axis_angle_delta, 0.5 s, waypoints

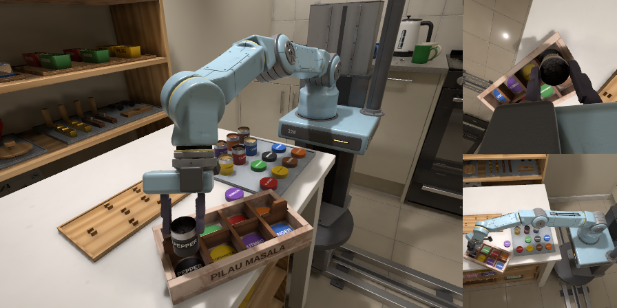R 854 66 112, 37 25 -90, 56 -83 0, 40. Base. Camera 1078 299 400, -72 -52 -46, -56 82 -3

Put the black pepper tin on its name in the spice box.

position: 0.1 0.0 -1.0; rotation: 0.24 -0.21 0.95 0.1; gripper: 3.1
base: 0.0 0.0 0.0
